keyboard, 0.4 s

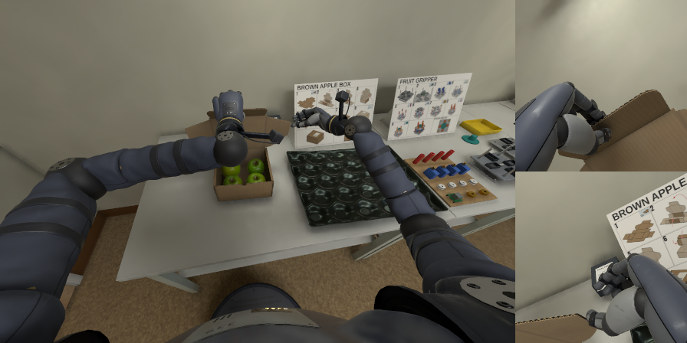R 146 380 572, -86 45 24, 27 0 96, 31, tips 15 24 125, 21 70 126, 4 70 125, -12 71 122, -28 73 109. L -64 282 477, -8 64 76, 6 77 -64, 0, tips 15 -40 124, 20 -52 125, 4 -53 124, -12 -53 122, -27 -55 109. Camera 608, 0 76 64, 100 0 0

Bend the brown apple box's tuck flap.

L> d1 f25 s9 i16 j2 little 0 0 1
